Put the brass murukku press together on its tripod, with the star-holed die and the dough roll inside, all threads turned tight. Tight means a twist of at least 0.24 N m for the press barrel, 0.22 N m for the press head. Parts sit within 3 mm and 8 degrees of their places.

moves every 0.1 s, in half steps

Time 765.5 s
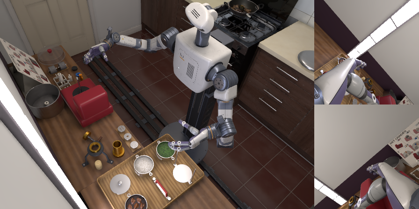C551 R423733524513515402401494486096t515488623i521606624m504606625r487607622l472604602e503771610 L534721390411513544541479589096t515512623i521394624m504394625r487393622l472396602e611784421

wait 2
Ri501500500r500489501l500498501
Ri502500500m501500500r500458494l502476507
Rm502500500r502436467l506446496
Rm502500500r503447447l507438468
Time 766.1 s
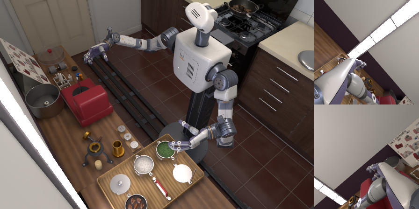C551 R423733524513515402401494486096t515488623i523605624m505606625r488565615l474579609e503771610 L534721390411513544541479589096t515512623i521394624m504394625r487393622l472396602e611784421

Ri501500500r502475453l504461454
Rl501488464
Rr500501493l500500483
Rr500501497
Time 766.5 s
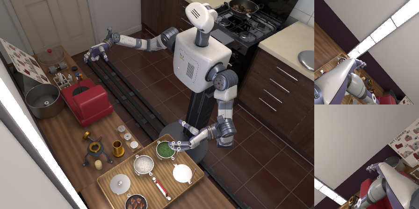C551 R423733524513515402401494486096t515488623i524605624m506606625r490540568l478539563e503771610 L534721390411513544541479589096t515512623i521394624m504394625r487393622l472396602e611784421

R500494500r500500498 L500496500
R500482500l501500498e500482500 L500482500e500482500
R500466500e500464500 L500464500e500464500
R500452500e500454500 L500452500e500452497
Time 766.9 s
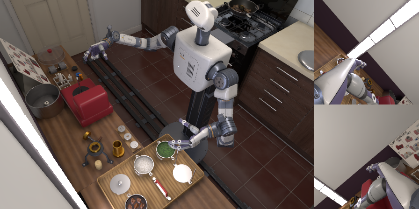C551 R423729524513515402401494486096t515488623i524605624m506606625r490540566l479539560e503767610 L534717390411513544541479589096t515512623i521394624m504394625r487393622l472396602e611781421

R502448501e496452502 L502448501e499450492
R500448500e496454502 L500450500e501452493
R500454500e499456502 L500454500e500456497
R500458500e500458500 L498458499e500458500
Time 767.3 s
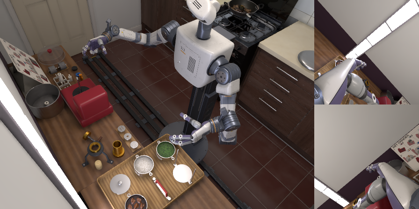C551 R423719524513515402401494486096t515488623i524605624m506606625r490540566l479539560e503757610 L534707390411513544541479589096t515512623i521394624m504394625r487393622l472396602e611771419

R500462500e501460498 L500462500e499460504
R500472500e506464495 L500470500e502466514
R500486500
hold
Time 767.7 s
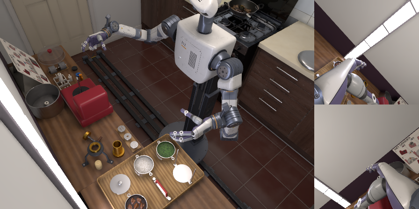C551 R423713524513515402401494486096t515488623i524605624m506606625r490540566l479539560e504750610 L534701390411513544541479589096t515512623i521394624m504394625r487393622l472396602e611764421

hold
hold
hold
hold
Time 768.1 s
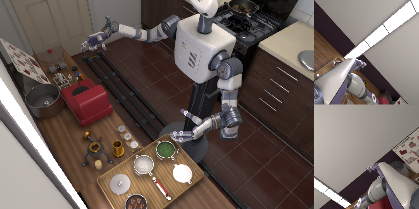C551 R423713524513515402401494486096t515488623i524605624m506606625r490540566l479539560e503751610 L534701390411513544541479589096t515512623i521394624m504394625r487393622l472396602e611764421

B500502504
B500507514
B500514529
B500521543
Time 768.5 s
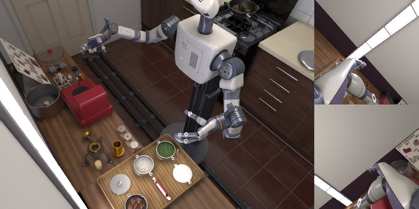C551 R424713516517514403402494482096t515488623i524605624m506606625r490540566l479539560e501751604 L540700387409513540537480591096t515512623i521394624m504394625r487393622l472396602e617764420

B501527554
B502531563
B504534569
B506535572
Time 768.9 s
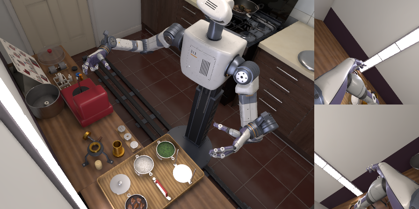C551 R436713476535515407407494464096t515488623i524605624m506606625r490540566l479539560e495751577 L574701370403513523520479596096t515512623i521394624m504394625r487393622l472396602e642764418

B508535574
B509533571
B510530564
B510525555
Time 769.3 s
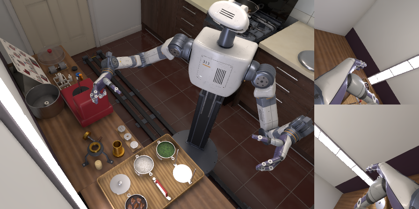C551 R454713435552515416416494447096t515488623i524605624m506606625r490540566l479539560e491751543 L609701358401513504501479598096t515512623i521394624m504394625r487393622l472396602e670764419

B509519544
B507513531
B504507518
hold
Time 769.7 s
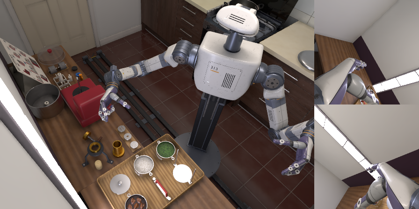C551 R468713411562515423423494437096t515488623i524605624m506606625r490540566l479539560e491751526 L632701354401513491489479597096t515512623i521394624m504394625r487393622l472396602e681764420

hold
hold
hold
hold
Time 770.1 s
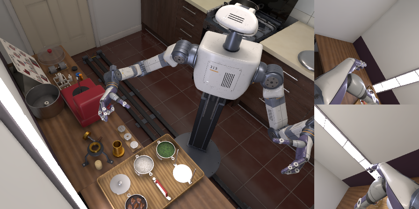C551 R467713412562514423423494437096t515488623i524605624m506606625r490540566l479539560e491751526 L631701355401513491489479597096t515512623i521394624m504394625r487393622l472396602e681764420

hold
hold
hold
hold
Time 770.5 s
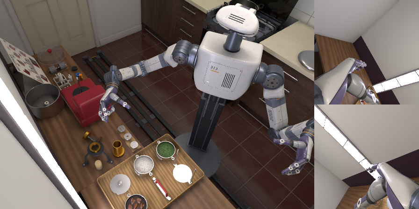C551 R467713411562515423423494437096t515488623i524605624m506606625r490540566l479539560e491751526 L631701354401513491489479597096t515512623i521394624m504394625r487393622l472396602e681764420

hold
hold
hold
R503496500498500493500
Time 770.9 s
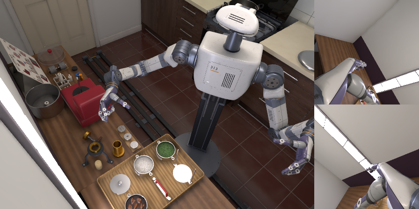C551 R467713411562515423423494437096t515488623i524605624m506606625r490540566l479539560e491751526 L631701354401513491489479597096t515512623i521394624m504394625r487393622l472396602e681764420

R506490502492500481500e506504502
R510482503486498466500e512508507
R512474504480498451500e517512508
R510468510473496436500e524516508
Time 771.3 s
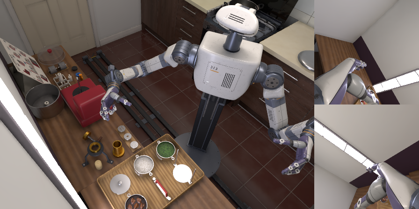C551 R469709412563494423423505436096t515488623i524605624m506606625r490540566l479539560e494752527 L631701354401513491489479597096t515512623i521394624m504394625r487393622l472396602e681764420

R503464515470496421500e530518510
R490466523467494406500e536520513
R477472530462494392500e542522515
R459484539459492380500e547524518
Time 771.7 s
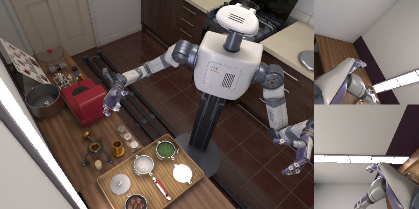C551 R467700416544440433439535429096t515488623i524605624m506606625r490540566l479539560e500756530 L631701354401513491489479597096t515512623i521394624m504394625r487393622l472396602e681764420

R445502546458492371500e549522518
R434528550455490362500e554522519
R431558550455492356500
R431592550451492351500
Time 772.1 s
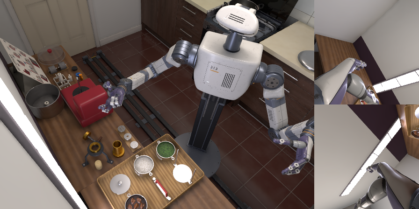C551 R451704427470414458487547413096t515488623i524605624m506606625r490540566l479539560e511760534 L631701354401513491489479597096t515512623i521394624m504394625r487393622l472396602e681764420

R445622548451494351500
R467646543451498351500
R493660538453502352500
R521664532455504359500
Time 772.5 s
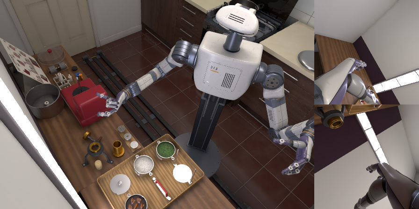C551 R441734437406475479520506402096t515488623i524605624m506606625r490540566l479539560e524763538 L631701354401513491489479597096t515512623i521394624m504394625r487393622l472396602e681764420

R547662524458508364500
R568646520464510373500e549498518
R585626515471512384500e544496519
R591606513477514396500e541494516
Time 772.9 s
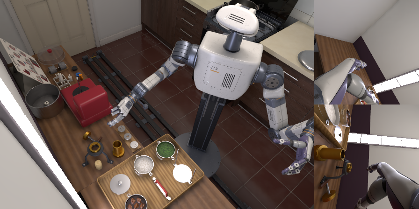C551 R454768442419556481500467405096t515488623i524605624m506606625r490540566l479539560e535763542 L631701354401513491489479597096t515512623i521394624m504394625r487393622l472396602e681764420

R591584510481514410500e536496513
R582564508486512423500e530496510
R571546507489508439500
R553530503493506457500
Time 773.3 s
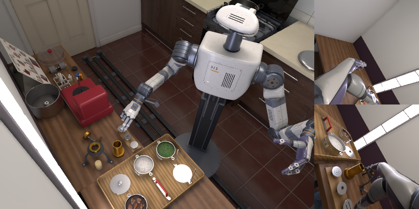C551 R473784443459588478472465411096t515488623i524605624m506606625r490540566l479539560e542762544 L631701354401513491489479597096t515512623i521394624m504394625r487393622l472396602e681764421

R533518503496504472500
R514508501
hold
R500500500500500500500
hold
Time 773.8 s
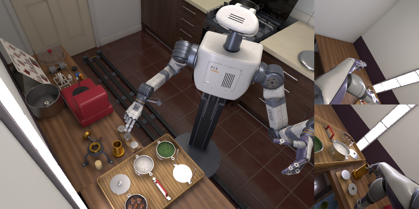C551 R478786444470592477467467412096t515488623i524605624m506606625r490540566l479539560e544762545 L631701354401513491489479597096t515512623i521394624m504394625r487393622l472396602e681764421

hold
R492514494507500491500t500508501i500489501m500492500
R484530488513500483500t500512501i500485501m500488500
R478536483517500478500t500512501i500486500m500488500
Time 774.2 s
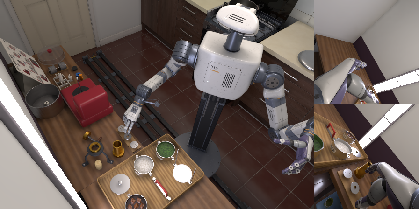C551 R477790442477596482464475410083t515497624i524593626m506597625r490540566l479539560e539763542 L632701354401513491489479597096t515512623i521394624m504394625r487393622l472396602e681764421

R478538483517500478500t500512500i500489500m500488500
R479538484517500478500t500506500i500495500m500489500
R483538487517500478500t500506500i500496500m500495500
R486538489517500478500t500502500i500499500m501500500
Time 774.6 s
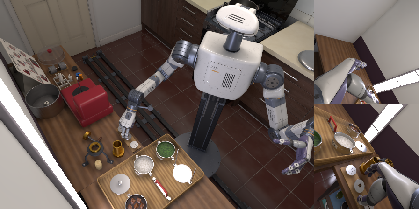C551 R473798440493600494462492408066t515506624i524585625m506587625r490540566l479539560e527765535 L631701354401513491489479597096t515512623i521394624m504394625r487393622l472396602e681764421

R487538490515500481500t500509500i500496500m500498500r500500499l500500499
R491538493510500487500t500503500i500499500r500501500l500501500
R494534495t500508500i500496500m500495500r500500499l500500499
R498528499t500498500i500502500m500499500r500500501l500500501
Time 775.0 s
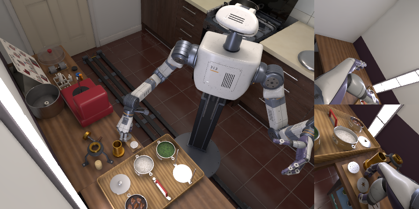C551 R472805439501600500461500408058t515511624i524583625m506585625r490540566l478539559e522766531 L631701354401513491489479597096t515512623i521394624m504394625r487393622l472396602e681764421

R500522500
R500514500
hold
hold
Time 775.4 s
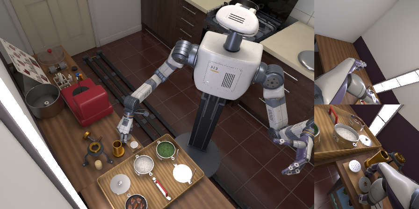C551 R472808439500600500461500408061t515509624i524585625m506584625r490540566l478539560e523766531 L631701354401513491489479597096t515512623i521394624m504394625r487393622l472396602e681764421

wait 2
Rt500505500i500490500m500495500
R499502502
R497502500t500505500i500495500m500495500
Rt500504500i500497500m500495500
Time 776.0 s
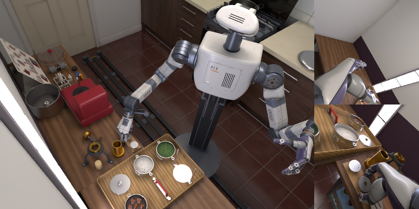C551 R472809439500600500461500408050t515513624i524577625m506580625r490540566l478539560e523766531 L631701354401513491489479597096t515512623i521394624m504394625r487393622l472396602e681764421

Rt500504500m500495500
Rt500504500
Rt500502500i500498500m500499500l501500499
Rt501511498i499494499m500495498r500500498l501500498
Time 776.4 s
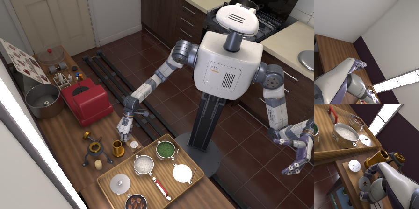C551 R471809439500600500461500408045t515516624i524576626m506576625r490540566l478539560e522766531 L631701354401513491489479597096t515512623i521394624m504394625r487393622l472396602e681764421

Rt501520496i499489498m500491497r500500497l501500497
Rt501521496m500491497
Rt501518497i499489498m500491498r500500497l501500497
R500498500t501514498i499491499m500492499r500500497
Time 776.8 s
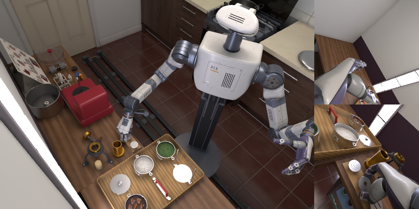C551 R471809439500600500461500408041t515518624i524574625m506574625r490540563l479539556e522766531 L631701354401513491489479597096t515512623i521394624m504394625r487393622l472396602e681764421

R500488500t501511498i499492499m500494499l501501497
R500476500t501509499i499494499m500496499r500500497
R497458498500506500500t501506499i500496499m500497499l500500498
R494444495500512500500t501505500m500498500r500501498l500501498
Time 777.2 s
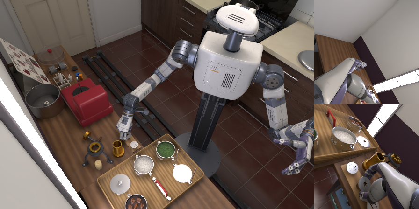C551 R471803438500600500459500409042t515517624i524574625m506574625r490540560l479540554e521766531 L631701354401513491489479597096t515512623i521394624m504394625r487393622l472396602e681764421

R484424488500522500500t501504500i500497500m500499500l500501499
R473412479500528500500t500504500i499498500r500502500l500501501
R456414466500532500500t500504500r500501501l500500502
R441428455500534500500t500503500m500499500r500500502e449510412
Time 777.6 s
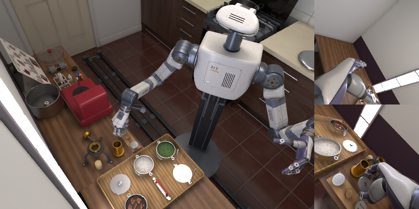C551 R464786433500600499442500419044t515516625i524574626m506575625r490541560l479541554e516768522 L632701354401513491489479597096t515512623i521394624m504394625r487393622l472396602e681764421

R427446444502536501500r500500502l500499502e447506401
R421464439502534501500t500502500i500498500r500500503
R418478436500534500500m500500499l500499502
R416488435500534500500
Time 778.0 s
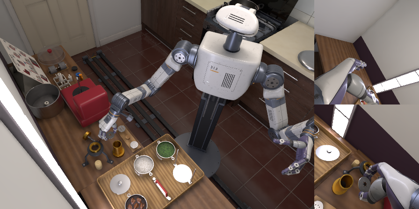C551 R448779421501600500423500436044t515516625i524574626m506575625r490541563l478539556e506767502 L631701354401513491489479597096t515512623i521394624m504394625r487393622l472396602e681764420

R416496435500534500500r500499501l501500502
R419500438502532501500m500499500
R435510450500524503500t501505499l501500500
R453516463499516502500r500500499l500500499
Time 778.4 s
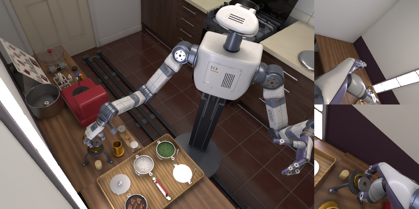C551 R433780409501600501412501453044t515516625i524575626m506575625r491540563l479539558e499763485 L631701354401513491489479597096t515512623i521394624m504394625r487393622l472396602e681764420

R476514482t501506499i500497499m500498500
R491506493499502502500t500505499l500500499
Ri500496499m500497500r499501499l500500499
Rt500506499i499495499r499501498l500501498
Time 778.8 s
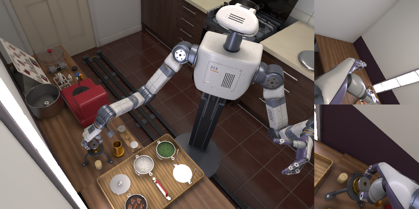C551 R430781408500600500411500454043t515517624i524574625m506575625r490541562l479540556e498762482 L631701354401513491489479597096t515512623i521394624m504394625r487393622l472396602e681764420

Rt501508499m500497499
R501506498r500501497l500501498
R502516501l500500498
R502518501
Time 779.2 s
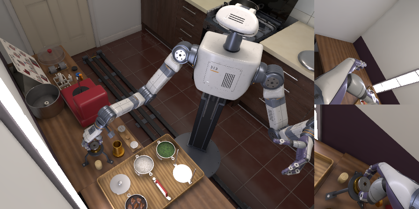C551 R431782408500600500411500454043t515517624i524574625m506574625r490542559l478541554e498762482 L631701354401513491489479597096t515512623i521394624m504394625r487393622l472396602e681764420

Rr500501499l501500499
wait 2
R500502500t500504500i500498500m500499500
R500502500500498500500t500501500i501500500m500499500l499500500
Rt500498500i500502500m500502500
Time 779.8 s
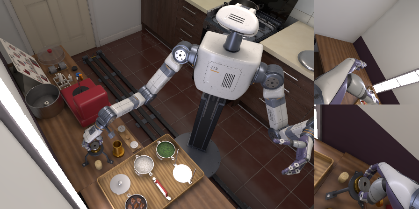C551 R431784408500600500411500454043t515516624i524574625m506574625r490542558l479541553e499762482 L631701354401513491489479597096t515512623i521394624m504394625r487393622l472396602e681764420

R501500496503500500500t500496500i500505500m500505500
R508492473512500504500t500495500i499507500m500508500r500499502l500500501
R516486447523502510500t500497500i500507500r500498504l501500502
R522500429539504518500i500504500r500500504l502498503
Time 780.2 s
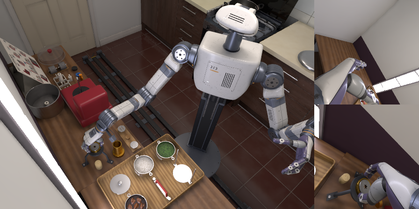C551 R432782403497600508411501454055t515512624i523581625m506581625r490541560l478541554e498761477 L631701354401513491489479597096t515512623i521394624m504394625r487393622l472396602e681764420

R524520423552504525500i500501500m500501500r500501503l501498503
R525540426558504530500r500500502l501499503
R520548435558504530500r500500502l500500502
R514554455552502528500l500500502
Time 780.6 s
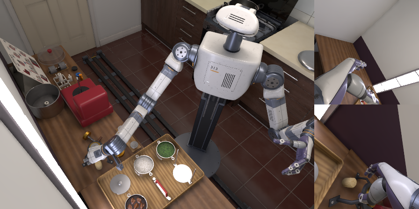C551 R436789390480587545409501458056t515511624i523582625m506582625r490541564l479539558e500752455 L631701354401513491489479597096t515512623i521394624m504394625r487393622l472396602e681764420

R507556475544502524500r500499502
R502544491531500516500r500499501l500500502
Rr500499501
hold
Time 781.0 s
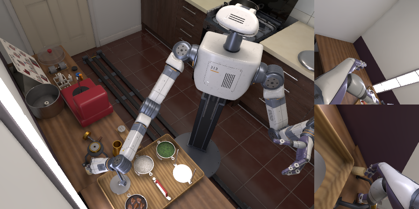C551 R436796387471572563409500458056t515511624i523582625m506582625r490541565l479539560e504745443 L631701354401513491489479597096t515512623i521394624m504394625r487393622l472396602e681764420

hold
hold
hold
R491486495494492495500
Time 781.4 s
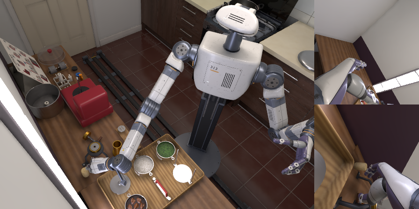C551 R436796387471572563409500458056t515511624i523582625m506582625r490540566l479539560e504745443 L631701354401513491489479597096t515512623i521394624m504394625r487393622l472396602e681764420

R479474491486482489500
R465478486483476487500
R458492483483476487500
R454504477484476488500
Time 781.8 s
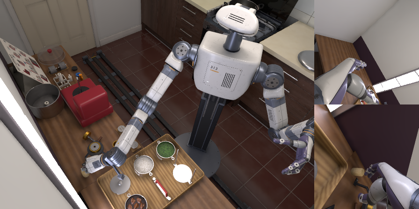C551 R430793384469581551416502445056t515511624i523582625m506582625r490540566l479539560e499747449 L631701354401513491489479597096t515512623i521394624m504394625r487393622l472396602e681764420

R456510476483476489500
R457512477483474492500
R463510482485476493500
R476504489488486496500
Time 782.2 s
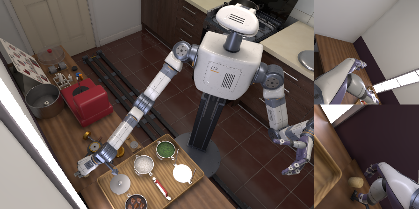C551 R422795379467587536427501431056t515511624i523582625m506582625r490540566l479539560e495744450 L631701354401513491489479597096t515512623i521394624m504394625r487393622l472396602e681764420

hold
hold
hold
hold
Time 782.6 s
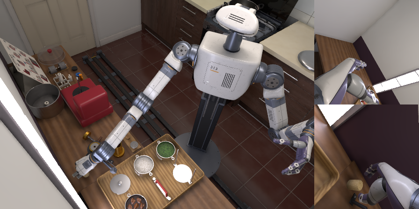C551 R420795378467588533429500430056t515511624i523582625m506582625r490540566l479539560e494744451 L631701354401513491489479597096t515512623i521394624m504394625r487393622l472396602e681764420

R495530506t500505500i500495500m500495500
R491556511
R493552509t500505500i500495500
R496530502t500504500i500495500m500495500
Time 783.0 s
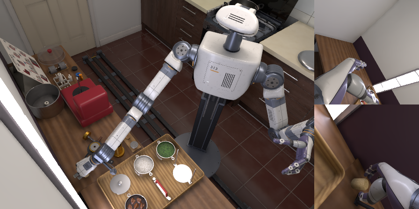C551 R419803380467588533429500430047t515516624i523577625m506578625r490540566l479539560e495744450 L631701354401513491489479597096t515512623i521394624m504394625r487393622l472396602e681764420

Rt500504500i500495500
Rt500504500i500495500m500495500
R499500502t500504500i500495500m500496500
Rt500504500i500496500m500496500
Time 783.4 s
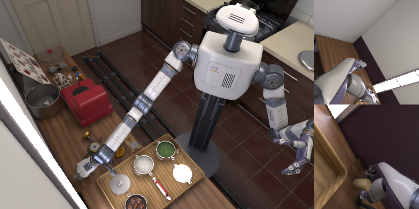C551 R419804380467588533429499430037t515520624i523571625m506572625r490540566l479539560e495743449 L632701354401513491489479597096t515512623i521394624m504394625r487393622l472396602e681764420

Rt500504500i500496500m500496500
Rt500504500i500495500m500496500
Rt500499500i500501500m500495500
Rt500503500i500499500m500499500
Rt500507498i500498499m500499499r500500498l500501498
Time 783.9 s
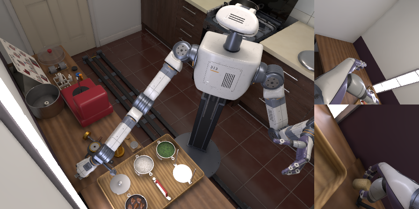C551 R419804380467588533429499430033t515521625i524569625m506568626r490540566l479539560e495743449 L631701354401513491489479597096t515512623i521394624m504394625r487393622l472396602e681764420

Rm500500499r500500497l501500497
Rt500506499m500498499
Rt500504500i500497500r500500497l501500497
hold
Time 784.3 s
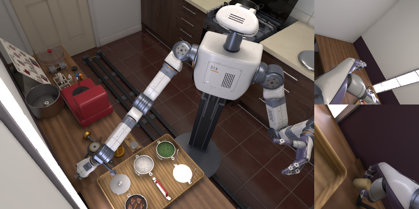C551 R419805380467588533429499430031t515523624i524568625m506569625r490540563l479539557e495743449 L631701354401513491489479597096t515512623i521394624m504394625r487393622l472396602e681764420

Rr500501498
hold
R502486501501498498500
R502462501501496498500t501505499l500501499
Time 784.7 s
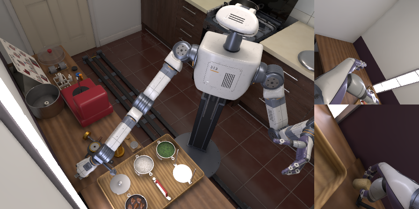C551 R419804380467588533429500430030t515523625i524568626m506568625r490541561l479539555e495744450 L631701354401513491489479597096t515512623i521394624m504394625r487393622l472396602e681764420

R502436507500488500500t501506499i499497499m500497499
R506414515498476499500r500500499
R512406530498468496500i499496499
R518404542498464496500t500506499l500500499
